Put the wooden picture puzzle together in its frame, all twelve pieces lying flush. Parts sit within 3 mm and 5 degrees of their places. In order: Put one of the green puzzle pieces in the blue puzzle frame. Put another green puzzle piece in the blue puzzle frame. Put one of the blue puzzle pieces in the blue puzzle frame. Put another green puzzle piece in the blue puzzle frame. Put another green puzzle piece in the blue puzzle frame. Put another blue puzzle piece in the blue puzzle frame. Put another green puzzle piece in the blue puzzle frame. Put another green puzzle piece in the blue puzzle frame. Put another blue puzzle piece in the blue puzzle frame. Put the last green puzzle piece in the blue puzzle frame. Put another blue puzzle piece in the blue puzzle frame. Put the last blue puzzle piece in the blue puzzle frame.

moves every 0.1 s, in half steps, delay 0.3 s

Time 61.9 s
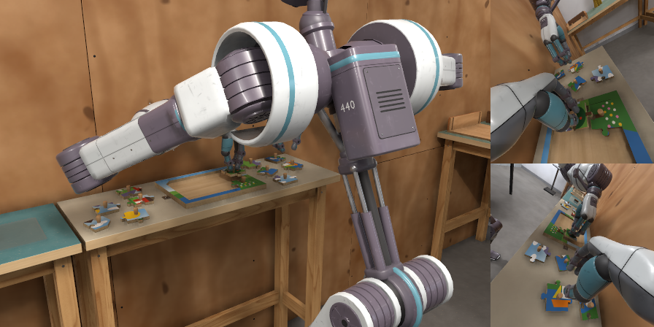C517 R539612663497600498409496460034t521531654i534585655m509585654e660541626 L487618627502600503436504423001t522453653i534432655m509432654e404581515

L501506498
L501504498
L502502501
L501502503
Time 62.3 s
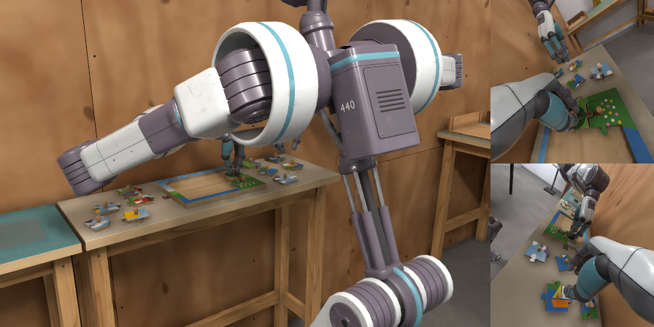C517 R539612663497600498409496460034t521531654i534585655m509585654e660541626 L487621627501600504436504424001t522453653i534432655m509432654e404582514

hold
L498502499
L499500497
L499500497
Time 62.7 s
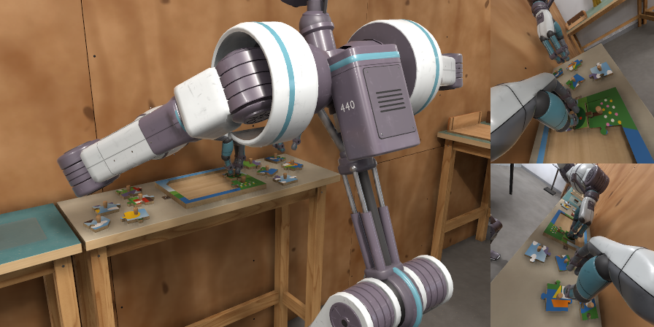C517 R539612663497600498409496460034t521531654i534585655m509585654e660541626 L487621627501600504436504424001t522453653i534432655m509432655e404582514

L501500498
L502502501
L502504501
L500506500
